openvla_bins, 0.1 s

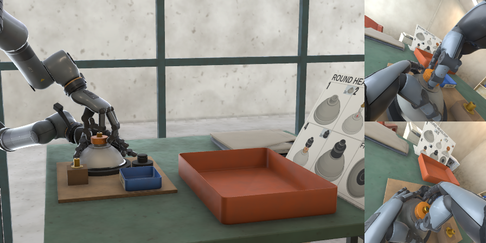R -227 41 1389, 1 98 20, 94 6 -34, 53, tips 17 12 124, 27 81 125, 6 81 124, -13 40 67. L -229 88 1397, 23 56 -80, -97 13 -18, 96, tips 21 16 121, 31 -120 117, 6 -109 123, -22 -144 97. Base. Camera 388, -1 -98 -18

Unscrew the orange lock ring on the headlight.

128 128 127 127 166 135 141 128 128 128 128 128 128 128 128 128 128 128 128 128 128 128 128 128 128 255 128 128 128 128 128 128 128 128 128 128 128 128 128 128 128
